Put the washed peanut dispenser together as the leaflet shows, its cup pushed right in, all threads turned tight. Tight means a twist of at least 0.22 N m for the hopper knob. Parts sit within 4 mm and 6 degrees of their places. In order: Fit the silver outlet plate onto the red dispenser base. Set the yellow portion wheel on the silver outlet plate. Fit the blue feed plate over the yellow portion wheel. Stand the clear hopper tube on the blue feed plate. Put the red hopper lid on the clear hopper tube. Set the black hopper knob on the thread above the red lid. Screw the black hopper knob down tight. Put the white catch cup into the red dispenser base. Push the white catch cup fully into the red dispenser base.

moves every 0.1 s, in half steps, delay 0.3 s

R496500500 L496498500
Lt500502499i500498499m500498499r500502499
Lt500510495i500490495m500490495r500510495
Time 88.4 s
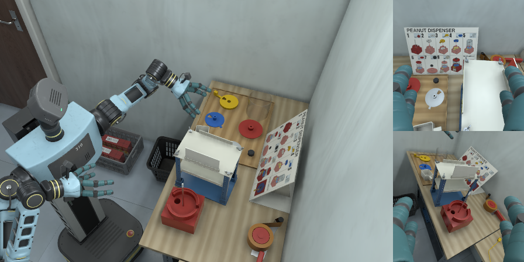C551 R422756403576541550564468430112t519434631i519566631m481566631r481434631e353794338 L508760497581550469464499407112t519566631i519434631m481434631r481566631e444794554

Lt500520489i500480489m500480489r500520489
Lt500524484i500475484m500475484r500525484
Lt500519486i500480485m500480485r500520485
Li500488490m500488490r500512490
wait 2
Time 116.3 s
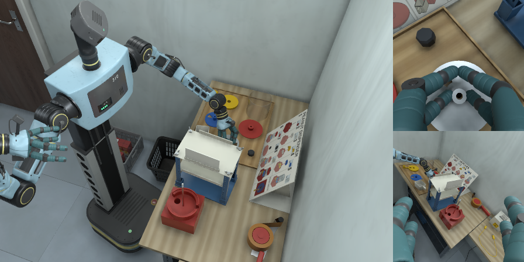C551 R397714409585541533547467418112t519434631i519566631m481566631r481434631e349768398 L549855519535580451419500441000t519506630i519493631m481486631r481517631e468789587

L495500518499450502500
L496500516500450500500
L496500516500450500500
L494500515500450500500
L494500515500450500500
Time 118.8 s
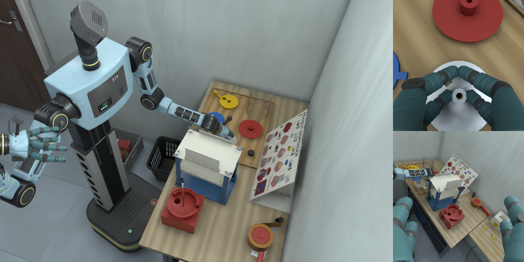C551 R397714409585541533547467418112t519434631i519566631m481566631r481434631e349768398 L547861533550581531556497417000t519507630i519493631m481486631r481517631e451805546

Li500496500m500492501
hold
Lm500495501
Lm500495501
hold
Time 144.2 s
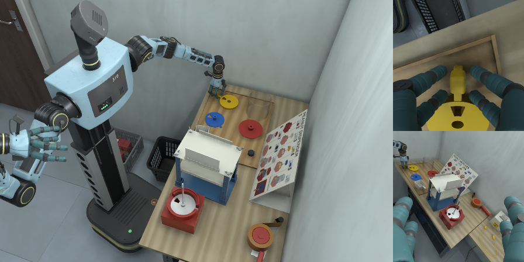C551 R397714409585541533547467418112t519434631i519566631m481566631r481434631e349768398 L536864612504600496562501578028t519522631i519478631m481478631r481523631e466774604

hold
Lt500495500i500506500
Lt500495500i500506500m500505500r500496500
Lt500495500i500505500m500505500r500496500
Lt500495500i500506500
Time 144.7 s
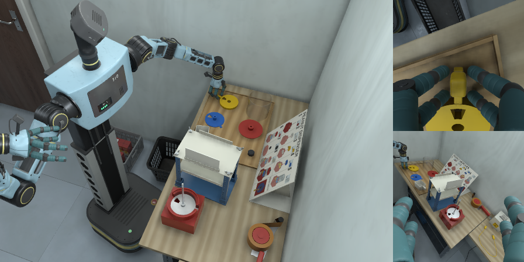C551 R397714409585541533547467418112t519434631i519566631m481566631r481434631e349768398 L536864612504600496562501578020t519518631i519482631m481481631r481520631e466775603

Lt500500499i500501499m500505500r500496500
Lt500500499m500505500r500496500
Li500500499
Lm500499500r500496501
Lt500495498i500509497m500508496r500493497
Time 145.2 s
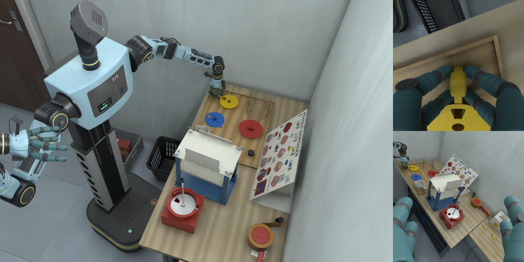C551 R397714409585541533547467418112t519434631i519566631m481566631r481434631e349768398 L536864612504600496562501578014t519515631i519485632m481487631r481515631e466775603

Lt500485494i500524489m500523488r500479490
Lt500477488i500535478m500535477r500468479
Lt500476487i500535477m500536476r500466477
L498496499
L498486499t500478488i500533478m500535476
L499474502502500501500
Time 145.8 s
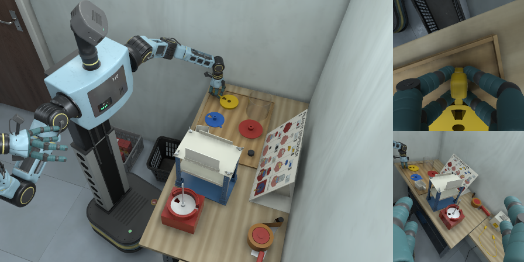C551 R397714409585541533547467418112t519434631i519566631m481566631r481434631e349768398 L536864612504600496562500578007t519512630i519489630m481490630r481511630e466775603

L499462502t500479489
L500456500
L498464499
hold
hold
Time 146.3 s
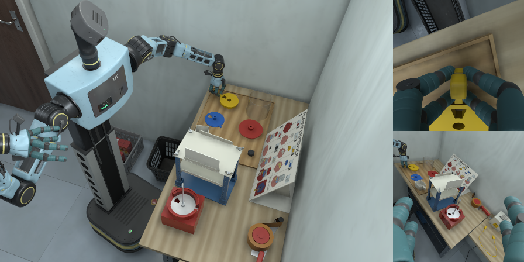C551 R397714409585541533547467418112t519434631i519566631m481566631r481434631e349768398 L536860612504600497562500578006t519512629i519489630m481490630r481511630e465773605

hold
hold
L507488474
L511476443498500499500r500466476
L513458410494500499500
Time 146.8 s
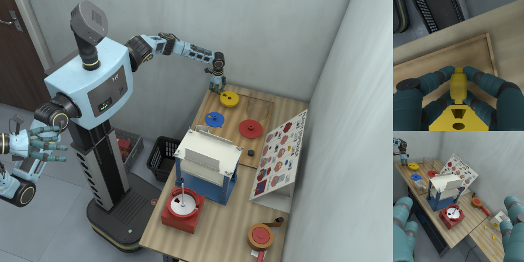C551 R397714409585541533547467418112t519434631i519566631m481566631r481434631e349768398 L536857612504600497562500578006t519512629i519489630m481490630r481511630e464771606

L506444388487500500500
L498432377481500502500
L488426375477500502500
L483422376471496503500
L477420378469492504500
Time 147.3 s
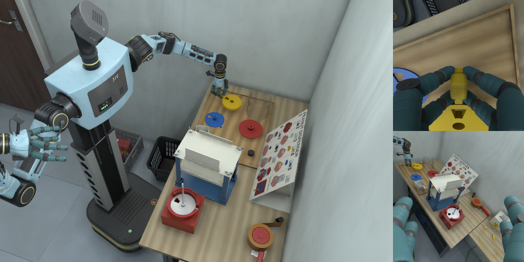C551 R397714409585541533547467418112t519434631i519566631m481566631r481434631e349768398 L538850597504600493562503578006t519512629i519489630m481490630r481511630e464770607

L472420380467488508500
L469420381467488508500
L467418380467488508500
L466418382470488507500
L464418382471486508500
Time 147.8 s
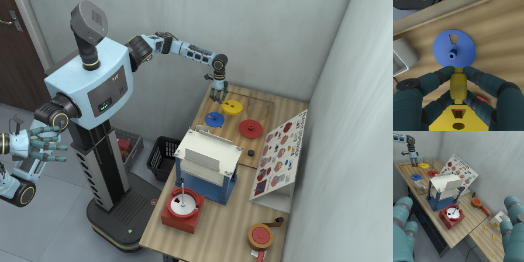C551 R397714409585541533547467418112t519434631i519566631m481566631r481434631e349768398 L534835572502597475558519579006t519512629i519489630m481490630r481511630e461771608

L462418381471486508500
L459418382471488508500
L458420381474488507500
L455420382476488508500e517506489
L455422382478488507500
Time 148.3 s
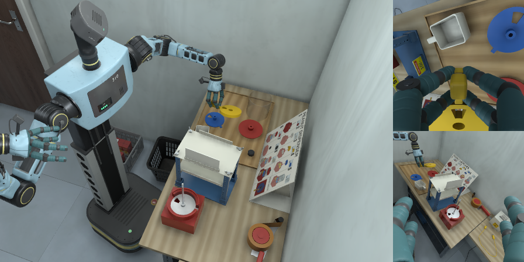C551 R397714409585541533547467418112t519434631i519566631m481566631r481434631e349768398 L527818547500590457549537579006t519512629i519489630m481490630r481511630e459774606

L453420381480488508500
L450422382481488506500t500480490i500532479m500535475r500465475
L450424382484486505500
L449424381486486506500
L448426379488488505500
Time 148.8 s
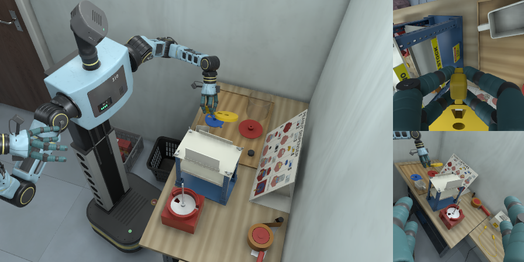C551 R397714409585541533547467418112t519434631i519566631m481566631r481434631e349768398 L518802522500583445540550577006t519512629i519489630m481490630r481511630e464775604

L447428380492490503500e593474451
L445430380497494501500e600486423
L444432381502498501500e600504389
L441432378504500500500e596516354
L440436377508500497500e585516326
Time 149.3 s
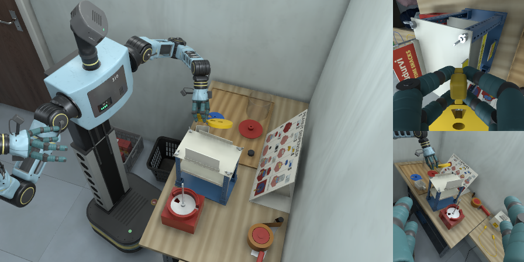C551 R397714409585541533547467418112t519434631i519566631m481566631r481434631e349768398 L508788497503580440532556576006t519512629i519489630m481490630r481511630e478771598

L437440373511502497500
L433444373513502496500
L431452372515502497500
L428462373517500498500e526444327
L425480374517500498500e508438340
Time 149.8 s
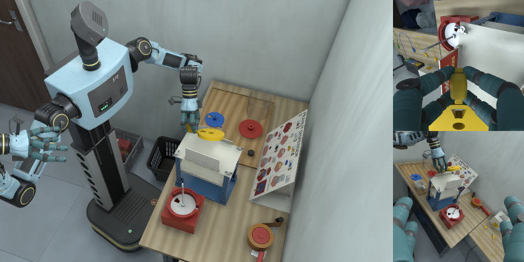C551 R397714409585541533547467418112t519434631i519566631m481566631r481434631e349768398 L497775472503583445531552580006t519512629i519489630m481490630r481511630e497773569

L424498377518500496500
L426528386518500496500
L429556398520500497500
L436586422519500498500
L449606447517502498500
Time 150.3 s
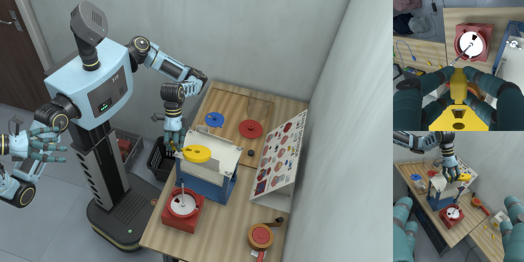C551 R397714409585541533547467418112t519434631i519566631m481566631r481434631e349768398 L482771445505590457531540586006t519512629i519489630m481490630r481511630e501764533

L463606472512502499500
L476592490507500499500t500481491i500532480r500465474
L487562500
hold
L496510503500500500500
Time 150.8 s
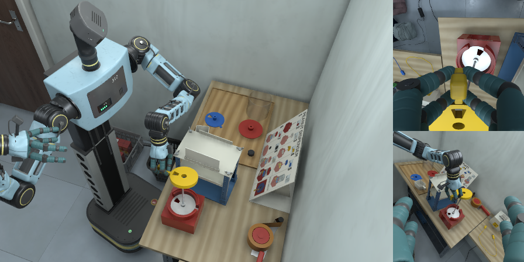C551 R397714409585541533547467418112t519434631i519566631m481566631r481434631e349768398 L471789431506595469532528590006t519512629i519489630m481490630r481511630e493764516

hold
hold
hold
hold
hold
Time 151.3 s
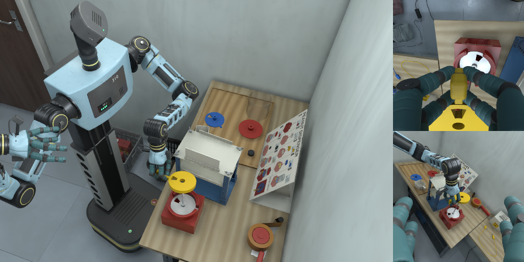C551 R397714409585541533547467418112t519434631i519566631m481566631r481434631e349768398 L470795431506595470532527591006t519512629i519489630m481490630r481511630e492767516

L501498507
hold
hold
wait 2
L500508504i500531480m500536474r500465473
L499520506
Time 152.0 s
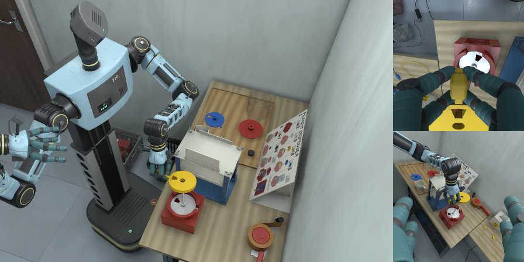C551 R397714409585541533547467418112t519434631i519566631m481566631r481434631e349768398 L470795432506595470532527591006t519512629i519489630m481490630r481511630e492768516

L499534506
L497544505501500498500
L498558504506500496500
L499570502515500497500
L500584500527500496500
L498598499534500495500
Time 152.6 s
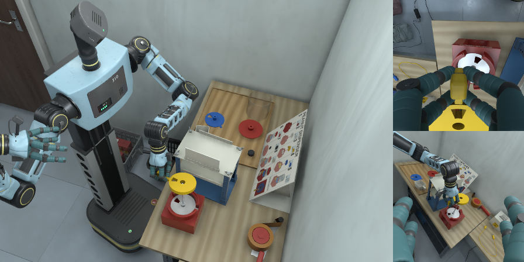C551 R397714409585541533547467418112t519434631i519566631m481566631r481434631e349768398 L470800432506595470532527591006t519512629i519489630m481490630r481511630e491770518

L498606499534500495500
L497608501528500494500
L498598504
L500580504
L500552504501500498500
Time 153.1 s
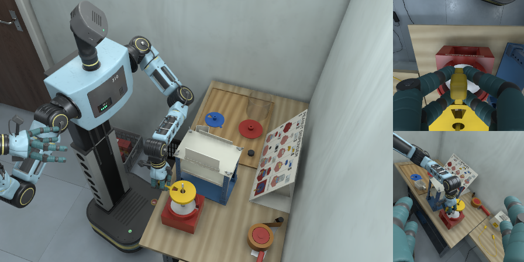C551 R397714409585541533547467418112t519434631i519566631m481566631r481434631e349768398 L470818431508599488532509594006t519512629i519489630m481490630r481511630e485772512

hold
hold
hold
hold
hold
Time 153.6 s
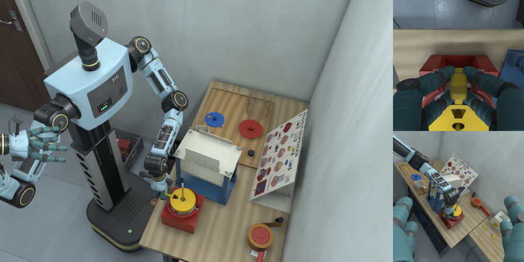C551 R397714409585541533547467418112t519434631i519566631m481566631r481434631e349768398 L470834432510599495533501595006t519512629i519489630m481490630r481511630e480775509

L500508504t500482492i500531481
L500516504
L500522504
L499520502
L499518502
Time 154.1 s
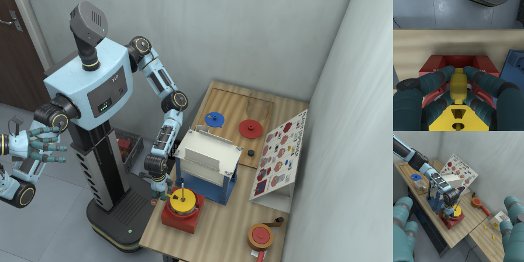C551 R397714409585541533547467418112t519434631i519566631m481566631r481434631e349768398 L470834431510599495532501595006t519512629i519489630m481490630r481511630e480775509

L499518502
L498516504
L498518504
L500518504
L500516504
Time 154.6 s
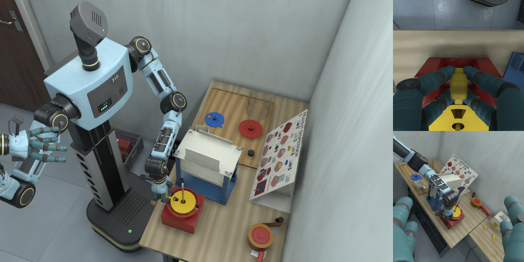C551 R397714409585541533547467418112t519434631i519566631m481566631r481434631e349768398 L470839432510599495532501595006t519512629i519489630m481490630r481511630e479776509

L499510502r500464472
L499504502
hold
hold
Lt500486494i500524487m500529482r500471481
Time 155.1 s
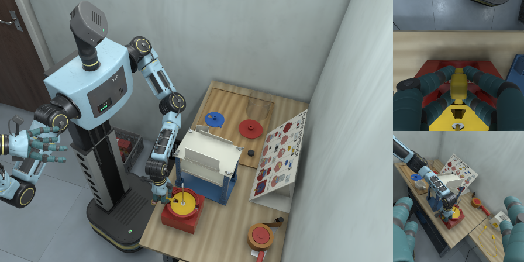C551 R397714409585541533547467418112t519434631i519566631m481566631r481434631e349768398 L470843432510599495533501595006t519512629i519489630m481490630r481511630e478777509

L497498505t500495498i500509496m500511495r500489495
L495498506t500501500i500499500m500499500r500501500
L492498507t500503500i500497500m500497500r500503500
L490496506t500505500i500495500m500495500r500504500
L487494507t500502500i500497500r500502500
L487482507t500506500i500494500m500493500r500506500
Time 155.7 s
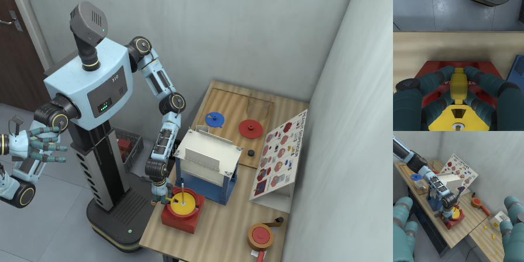C551 R397714409585541533547467418112t519434631i519566631m481566631r481434631e349768398 L469843432510599495532501595009t519513630i519488630m481489630r481513630e478778509

L488466505t500506501i500493501m500492501r500507501
L490438506r500507501e519480498
L489412508499500502500t500503501i500495500
L493388514498500504500i500497500
L495370522497500505500
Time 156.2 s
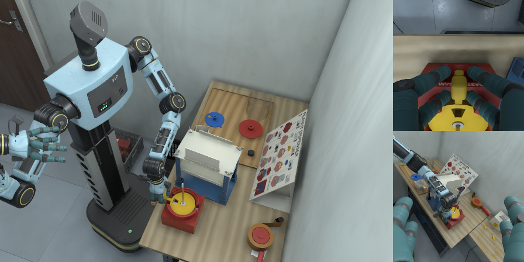C551 R397714409585541533547467418112t519434631i519566631m481566631r481434631e349768398 L467840432510599495533501595023t519520630i519481630m481481631r481519630e478778510

L501362530495500509500t500501500m500499500r500501500
L505360539492498512500
L513366545487486511500e550466535
L518376552482474513500e563452548
L524386562479464514500e565454561
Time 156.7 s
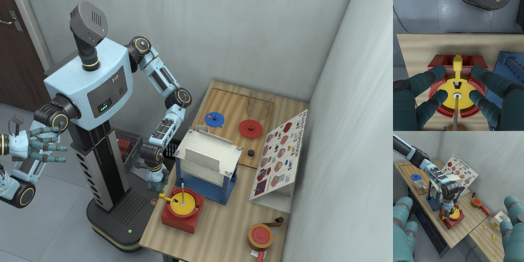C551 R397714409585541533547467418112t519434631i519566631m481566631r481434631e349768398 L466818435508599493532505594030t519523631i519477631m481477631r481523631e485772512

L529396571478460516500e554476570
L535406581478458516500e540496579
L542416589478458516500
L550430595479456519500
L555442603479456519500
